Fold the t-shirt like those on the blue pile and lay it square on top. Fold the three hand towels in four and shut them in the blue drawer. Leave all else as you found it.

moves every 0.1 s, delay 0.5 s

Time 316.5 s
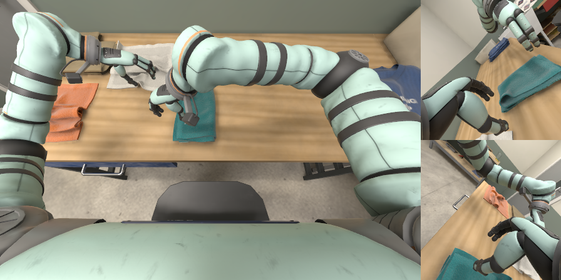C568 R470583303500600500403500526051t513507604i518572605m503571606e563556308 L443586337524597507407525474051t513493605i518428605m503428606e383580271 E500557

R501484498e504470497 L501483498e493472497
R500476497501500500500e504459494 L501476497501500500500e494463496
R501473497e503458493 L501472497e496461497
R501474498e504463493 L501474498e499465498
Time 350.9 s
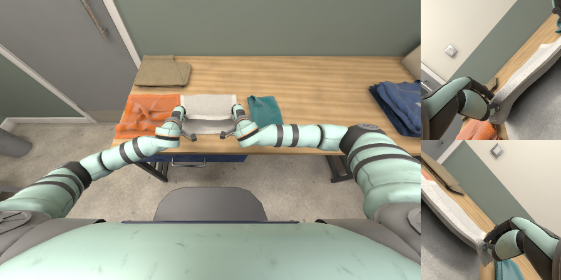C563 R524628346500589545500455589000t514539602i519550605m504549605e596582291 L467627344500589545500545411000t515463603i519449606m502455604e399601271 E500557

R501500498
R500499499
hold
hold
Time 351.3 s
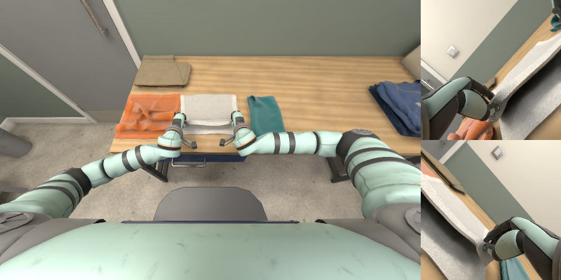C563 R524633343500588547500453588000t514539602i519550605m504549605e595585289 L467633341500588548500548412000t515462603i519449606m502455604e399604267 E500557

hold
R500500497 L500500497
R500501494 L500501495
R499501493 L500501494501500500500
R499501494 L500501495
R500501496 L500501497
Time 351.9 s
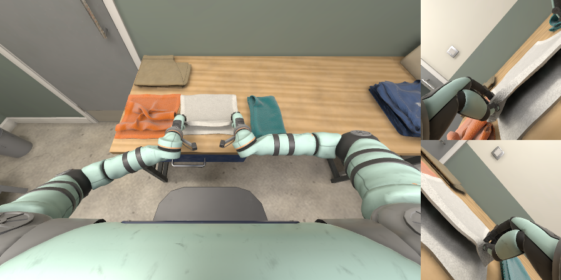C563 R524633343500588548500452588000t514539602i519550605m504549605e595586289 L467633340500588548500548412000t515462603i519449606m502455604e399604267 E500557

hold
hold
R500498499
Rt504528482i497477488m500489494 Lt504468479
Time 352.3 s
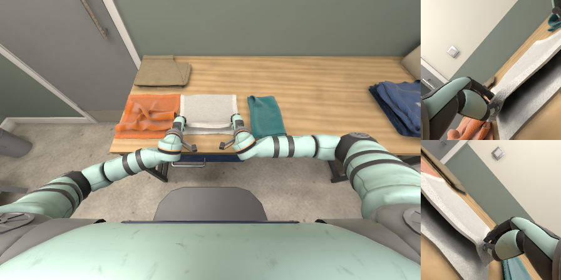C563 R524634341500588548500452588000t514539602i519550605m504549605e595587288 L467634338500588548500548412000t515462603i519449606m502455604e398605265 E500557

Rt503522488i497481492m500491496 Lt502475486i498523489m502507496
Rt502519490i498483493m500492497 Lt499493497i499511496m502501500
Rt501513494i497488495m500494497 L501498499t498508501i499501499m501495501
Rt500499500i494498499m499498499 Lt498511502i500500499m501494502
Rt500490502i496503501m499501500 L500498499t497511502m501494501
Rt501488503i498504501m500501500 Lt498509501i500499500
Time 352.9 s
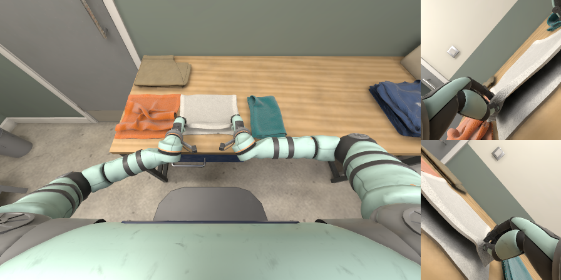C563 R524635340500588548500452588000t514539602i519550605m504549605e595588287 L467635338500588548500548412000t515462603i519449606m502455604e398605265 E500557

Rt502488503i498504501 Lt499502500m500499500
Rt501492501i498505500m500502500 Lt500502500i500497500m500498500
R500498499t500495500i498507500m500504500 Li500496500m500497500
Ri499507500m500504499
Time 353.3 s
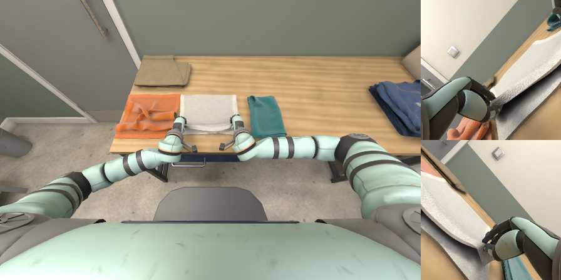C563 R524635340500588548500452588000t512539602i520548604m504550605e595588287 L467635338500588548500548412005t514468604i518450605m503451605e399605265 E500557

Rm501504500
Rt500498500i500506500m501503499 Lt500502500i500498500m500498500
Rt500496500i500507500m501504499 L500498499t500505500i500496500m500496500
R500498499m501504499
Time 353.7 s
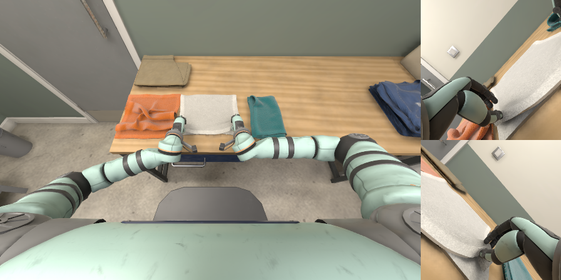C563 R524635340500588548500452588013t513526605i517551605m503552606e595588287 L467635338500588548500548412014t512475605i518448605m503448605e398605265 E500557

hold
Ri500503501
Ri500501501m500498500
Rt500496500i500504500m500501500 Lt500502500i500498500m500498500
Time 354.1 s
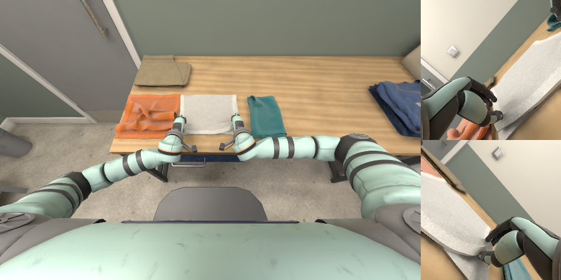C563 R524635340500588548500452588021t513524604i517557605m503558605e595588287 L467635338500588548500548412018t512476605i518445605m504445605e398605265 E500557

Lt500503500i500497500m500497500
R500498499i500504500 Li500497500
Rm500499500
Ri500501500
Ri500499500
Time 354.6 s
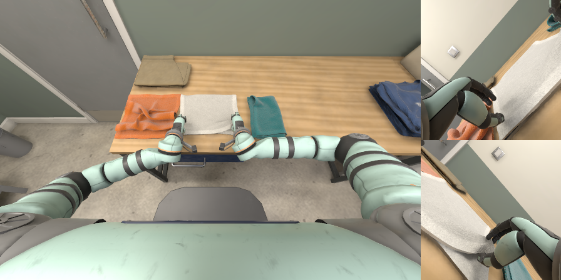C563 R524634340500588548500452588030t513520604i517562606m504563605e595588287 L467634338500588548500548412026t512480605i518441605m503441605e398605265 E500557

Rt500496500i500502500m500502500 Lt501502500i500498500m500498500
Ri500501500m500503500 L501498499t501504500i500496500m500496500
R500498499500501501500
Ri500499500 L500498499t500503500
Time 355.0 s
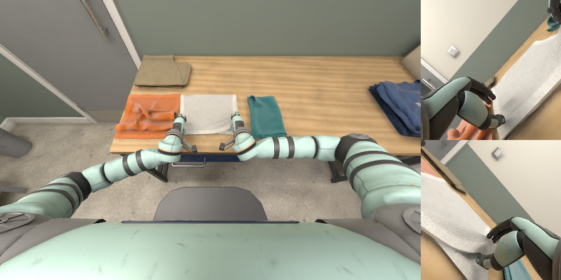C563 R524634340500588548500452588036t512517604i518566605m503564605e595588287 L467634338500588548500548412032t512483605i518438605m503438606e398605265 E500557

R500498499500500500500
hold
Rt500498500i500502500m500502500 Lt500502500i500498500m500498500
Lt500503500
Lt500502500
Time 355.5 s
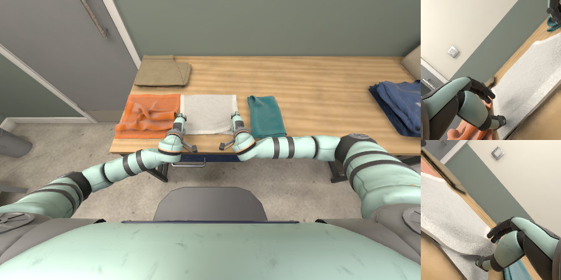C563 R524634340500588548501452588040t512513604i518567605m503566605e595588287 L467634338500588548500548412038t513486605i518435605m503435606e399605265 E500557

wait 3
R501497491499500500500t500499500 L500497493498500500500t500501500i500499500m500499500
R501494484498500499500i500501500m500501500e504499497 L499494487496499500500e498500497
R503490481497500499500 L498491483496499500500e497499496
R506487480496500500500t501499500 L497489483496500500500t500501500i500499500m500499500
R510484484495500500500m500501500 L496485487495500500500
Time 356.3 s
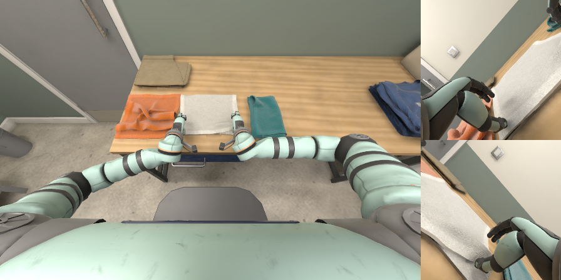C563 R524634340500588548501452588044t512511604i518568605m503568605e595588287 L467634338500588548500548412044t513489605i518432605m503432606e398605265 E500557

R513481491495500500500t500498500i500501500m500501500 L496481492495500501500t500501500i500499500m500499500
R516477498495500500500 L495478497495500501500t500501500
R519474502495500500500i500502500m500501500e518473502 L494476500495500500500t500502500i500499500m500499500
R521472505495500500500t500499500i500501500 L493473504495500500500t500501500
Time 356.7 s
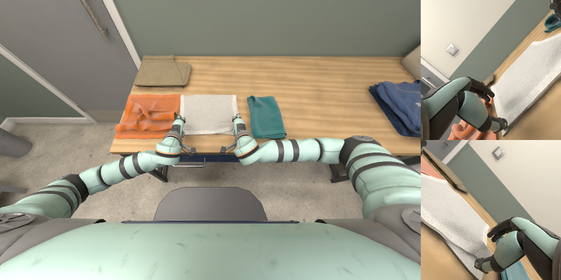C563 R525632334500590544500456590045t512511604i518569605m503569605e597588286 L466632332500590544500544410045t513490605i518432605m503432606e398605263 E500557

R521472508495500500500i500501500m500501500 L493472506495500500500t500501500i500499500m500499500e500493513
R518475508496500500500 L494476505496500500500e501493513
R514480506497500500500 L495481504497500500500e501495510
R508489503 L497488502
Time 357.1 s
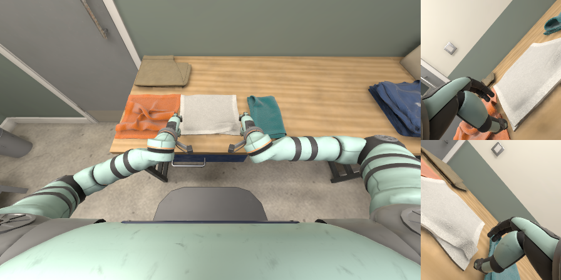C563 R531623331500593537500463593048t513509604i518569605m503569605e604583284 L464624330500593536500536407047t513491605i518431605m503431606e396605263 E500557

hold
hold
L500499500
R500498499
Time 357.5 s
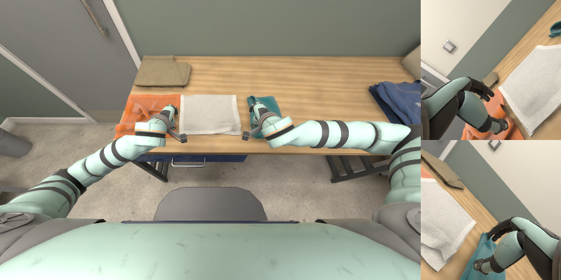C563 R540612334500595531500469595049t513509604i518570605m503570605e612569283 L461613332500595530500530405049t512491605i518430605m503430605e396602267 E500557

hold
hold
L500499499
hold
hold
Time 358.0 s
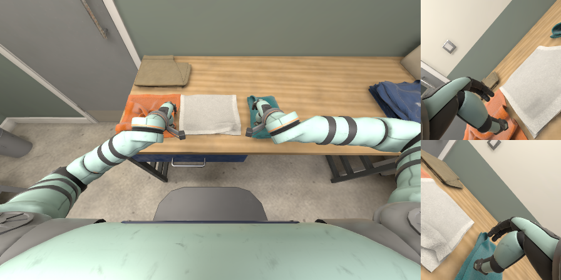C563 R541611335500595530500470595049t513509604i518570605m503570605e614566283 L461612332500596529500529404049t512491605i518430605m503430605e396601268 E500557

R497502503497500500500
R493505507495500500500
R490507510492500500500
R488509513490500500500
R487511514489500500500
R488511514489500500500
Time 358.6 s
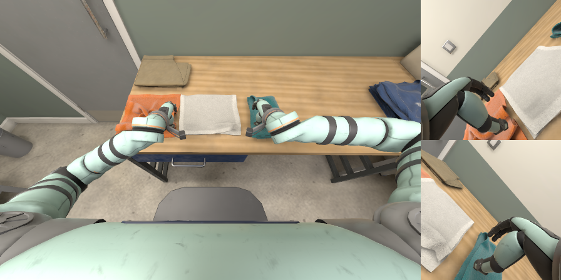C563 R541610335500595530500470595049t513509604i518570605m503570605e614566283 L461612332500596529500529404049t512491605i518430605m503430605e396602268 E500557

R488512512489500500500
R488513511489500500500
R490514510490500500500
R491516508490500500500
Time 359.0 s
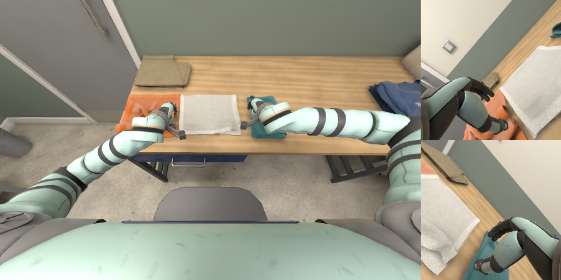C563 R537615339500598518500482598049t513509604i518570605m503570605e609567288 L461612332500596529500529404049t512491605i518430605m503430605e396602268 E500557

R491517506489500500500
R492518505489500501500
R493519504489500500500
R494518502490500500500
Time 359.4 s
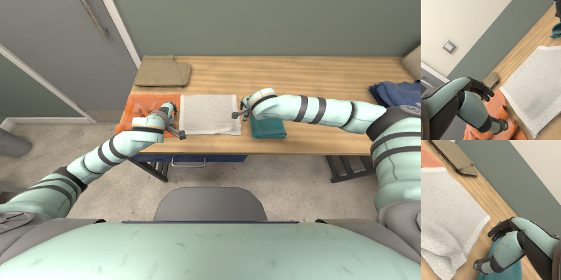C563 R532621344500600501500499600049t513509604i518570605m503570605e601568294 L461612332500596529500529404049t512491605i518430605m503430605e396602268 E500557

R495514501492500500500
R497510500495500500500e491502504
R499505496497500500500
R500500491
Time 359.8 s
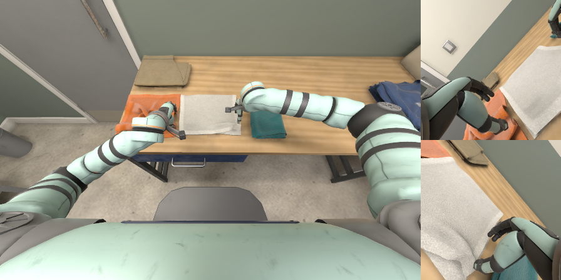C563 R528629347500599484500516599049t513509604i518570605m503570605e594570298 L461612332500596529500529404049t512491605i518430605m503430605e396602268 E500557

R500499486
R500499483
R500498482
R500498482
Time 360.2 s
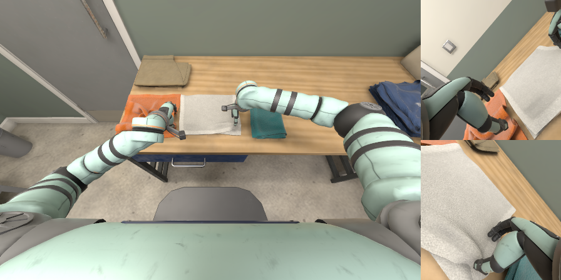C563 R526637348501596471500529596049t513509604i518570605m503570605e589572301 L461612332500596529500529404049t512491605i518430605m503430605e396602268 E500557

R500499482
R500499482
R500499481
R500499481
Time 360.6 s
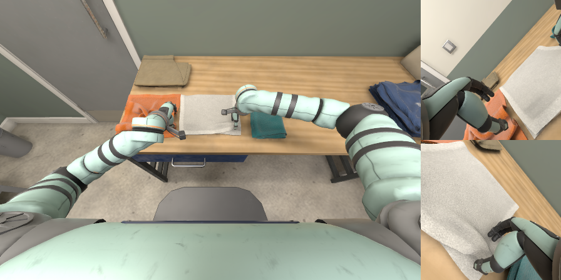C563 R525637343500595470500530595049t513509604i518570605m503570605e591572300 L461612332500596529500529404049t512491605i518430605m503430605e396602268 E500557

R500499482
R500498483
R500498485
R501497489
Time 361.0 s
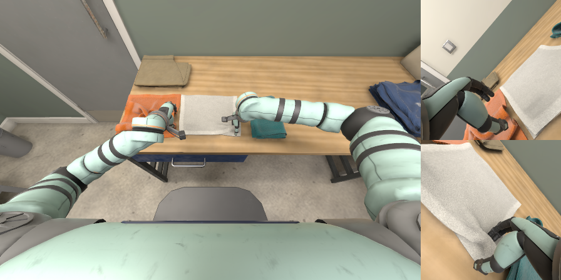C563 R525637335501596470500530596049t513509604i518570605m503571605e594573298 L461612332500596529500529404049t512491605i518430605m503430605e396602268 E500557

R503491491502497501500
R506483492505493501500
R509476493507490501500
R512472495508489502500
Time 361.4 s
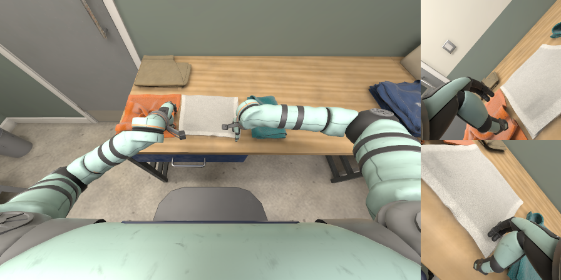C563 R525637327500596470500530596049t513509604i518571605m503571605e596573296 L461612332500596529500529404049t512491605i518430605m503430605e396602268 E500557

R515472499509488502500
R517473503509488502500
R518473507509488502500
R518474509508489501500
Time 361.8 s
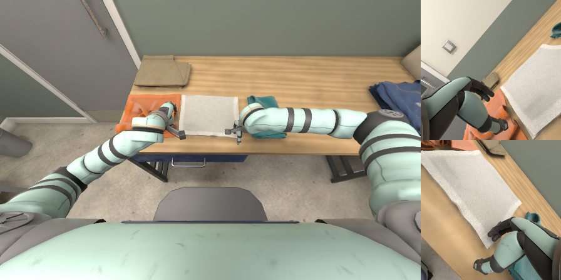C563 R527633323501597474495526596049t513509604i518571605m503570605e600572294 L461612332500596529500529404049t512491605i518430605m503430605e396601268 E500557

R516478509507490501500
R513483508506492501500
R507490504504496501500
hold
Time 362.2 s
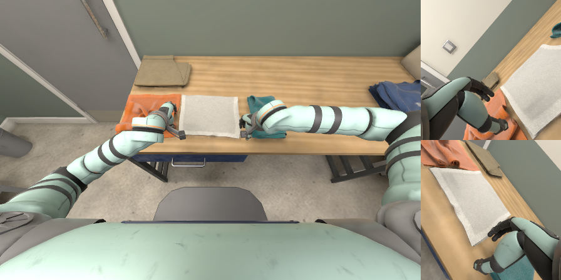C563 R533622324502599488477512597049t513509604i518571605m503570605e610564288 L461612332500596529500529404049t512491605i518430605m503430605e396601268 E500557

R500499499500500500500
hold
B501500500
B510499500
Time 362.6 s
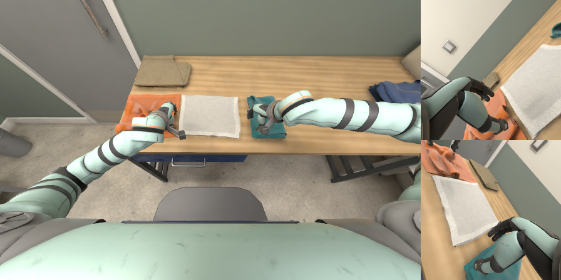C563 R540612328501600499462501593049t513509604i518571605m503570605e618556281 L461612332500596529500529404049t512491605i518430605m503430605e396601268 E500557

B524497499
L500501504 B534495498
B535495498
R501501505 B527496499
B512498500
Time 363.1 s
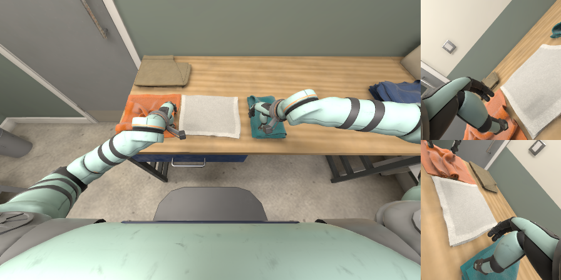C563 R541612329500600500461500592049t513509604i518571605m503570605e618555280 L461612332500596529500529404049t512491605i518430605m503430605e396602269 E500557

hold
hold
hold
hold
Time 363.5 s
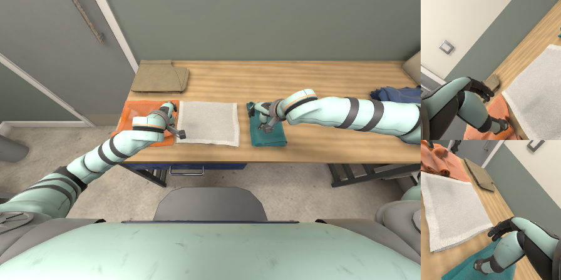C563 R541612329500600500461500592049t513509604i518571605m503570605e618556280 L461612333500596529500529404049t512491605i518430605m503430605e396601268 E500557

hold
hold
hold
hold
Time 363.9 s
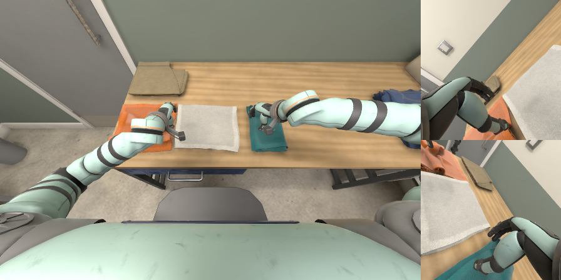C563 R541611328500600501461499592049t513508604i518571605m503570605e619555280 L461611332500595530500530405049t512491605i518430605m503430605e396602268 E500557

hold
R499498499500498500500 L503498502500503500500
R498498500500496500500 L507497506499505501500
R497498499501494501500 L510495507498507502500
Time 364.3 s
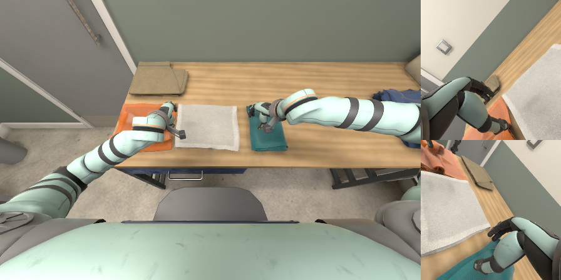C563 R541612329500600500461501592049t513509604i518571605m503570605e618555279 L461612332500596529500529404049t512491605i518430605m503430605e396601267 E500557

R496497497501493501500 L512495508498510502500
R495496496500491501500 L514494509498512502500
R494496496500490501500 L516492510498513502500
R494497497501489501500 L518492512497515502500
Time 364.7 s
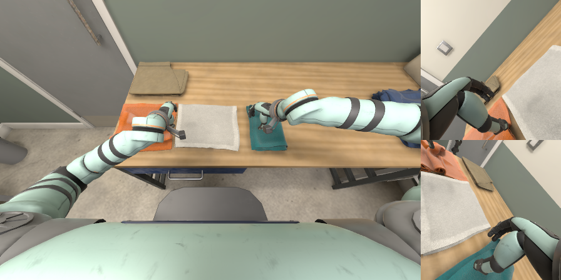C563 R541612329500600500460500592049t513509604i518571605m503570605e619555281 L462612333500596529498529404049t512491605i518430605m503430605e396601270 E500557

R494497497501488501500 L520493513497516503500
R494496496501488502500 L520494513497515503500
R494496496501489502500 L519494513497515503500
R494496496501489501500 L520493512497516503500
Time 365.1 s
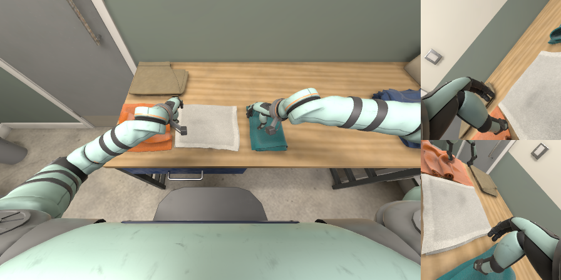C563 R539611328499600501450499587049t513509604i518571605m503570605e619554279 L467610337501597526483526405049t512491605i518430605m503430605e397597275 E500557

R494497496501488501500 L521494511497516502500
R494497496501488501500 L520495511497515502500
R494497496501488501500 L520495510497515503500
R494497496500488501500 L521496510497515503500
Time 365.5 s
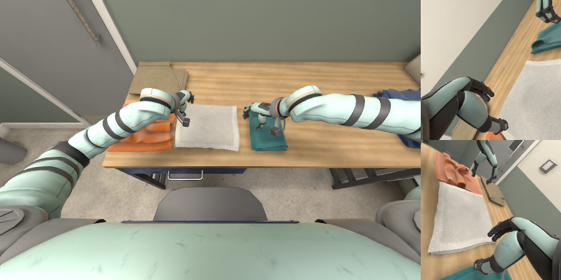C563 R536610327497600502436497576049t513509604i518571605m503570605e619553279 L476608343502598521461520410049t513491605i518430605m503430605e400591285 E500557

R494497496500489502500 L521497510497516502500
R494498495501489502500 L521497509497516502500
R494498495501488501500 L522498508498515503500
R494498495501488501500 L522499508498515503500
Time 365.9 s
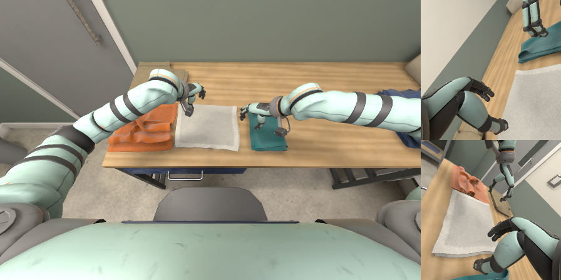C563 R534609325495600502423495564049t513509604i518571605m503570605e619552279 L485606348502599516440513421049t513491605i518430605m503430605e405584293 E500557

R494498495501488501500 L522500508497515503500
R494498495501488501500 L522500507497515503500
R494499495501489501500 L522500507497515503500
R494499494500489501500 L523501507497516502500
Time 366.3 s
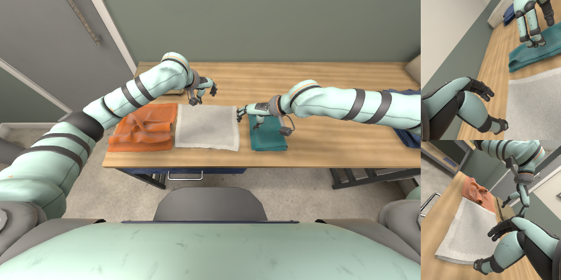C563 R531609324493600502413492549049t513509604i518571605m503570605e619551280 L494605353500599510422507438049t512491605i518430605m503430605e413579300 E500557

R494498494500488501500 L523501506498515502500
R494498495501488501500 L522501506498514503500
R494499495501489501500 L520501505498514503500
R495499496501491501500 L518501504498513502500
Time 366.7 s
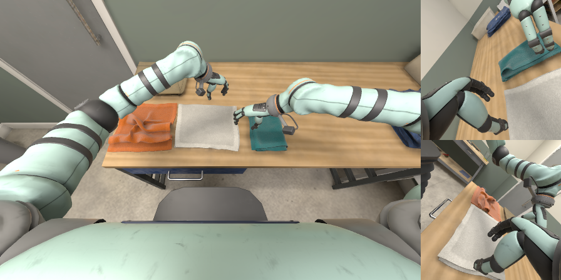C563 R529609322491600502406491532049t513509604i518571605m503570605e618551281 L505606357497600506410500457049t512491605i518430605m503430605e424575306 E500557

R495499496501492501500 L515501504499510502500
R496498496500494501500 L512500503499508501500
R497498497500496500500 L508499501499506501500
L503499499500503501500
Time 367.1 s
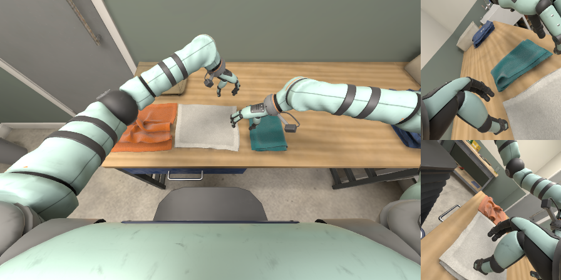C563 R526608320489599501402489514049t513509604i518571605m503570605e616553283 L515607360494600502402494480049t512491605i518430605m503430605e440570309 E500557

R498499499500499500500
hold
hold
L499498498
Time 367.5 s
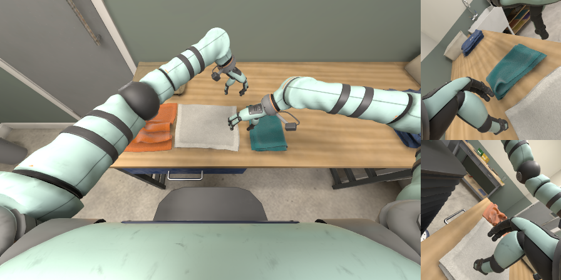C563 R524609319487599500401487502049t513509604i518571605m503570605e615555284 L522608362491600500400491497049t512491605i518430605m503430605e456564308 E500557

hold
hold
L498497497
hold
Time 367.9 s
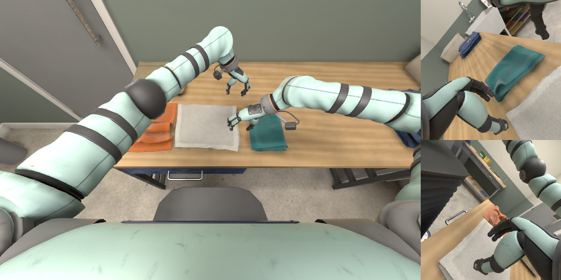C563 R524609319487599500401487499049t513509604i518571605m503570605e614555285 L523609362490600500400490500049t512491605i518430605m503430605e459562308 E500557

hold
hold
hold
R499501499 L499501498
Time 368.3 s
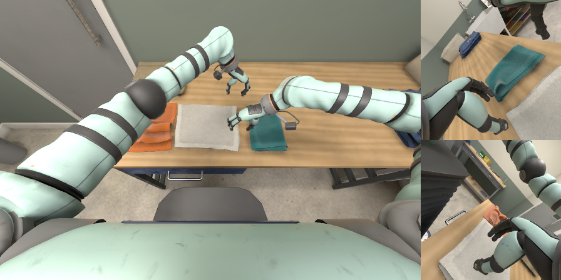C563 R524609319487599500401487500049t513509604i518571605m503570605e614555285 L524609362490600500400490500049t512491605i518430605m503430605e459562308 E500557

R499508499e500515501 L499508498e502514500
R499516499e501529501 L498517499e501528502
R499523500e502535502 L498524500499500500500e500535503
R500524501e502533502 L499524500e499534504
R499522499500500500500e502531503 L500523499e497534505
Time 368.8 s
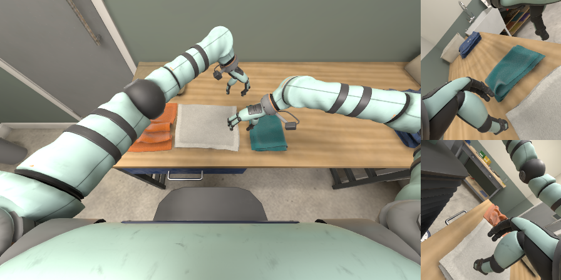C563 R524609319487599500401487500049t513509604i518571605m503570605e614555285 L523608362490600500400490500049t512491605i518430605m503430605e458562308 E500557

R499519498e502528503 L499519498e496532506
R499518498e502527504 L498516497e496531506
R499514498e502524504 L498513498501500500500e496529507
R499508498e503519505 L499507498e495524508
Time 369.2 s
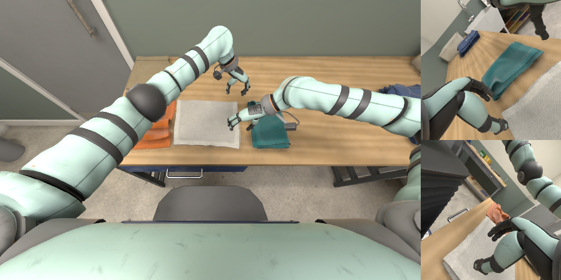C564 R524610316487599500401487500049t513509604i518571605m503570605e615559282 L523610360490600499400490500049t512491605i518430605m503430605e458566306 E500557

R499501499501500500500e501510503 L499499498e498511505
R499497499
hold
hold
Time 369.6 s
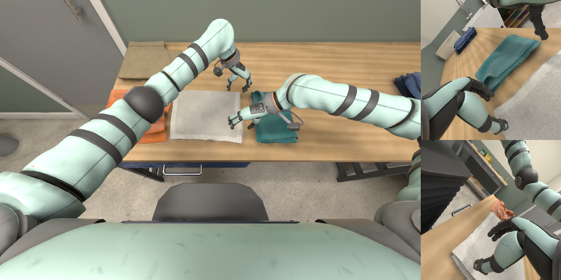C567 R524609310487599499401487500049t513509604i518571605m503570605e616561278 L523609354490599499401490500049t512491605i518430605m503430605e456571303 E500557

hold
R499505500t500499500i500501500m500501500 L500505499t500501500i500499500m500499500
R498510499t500498500 L501510499
R498512498 L501513498
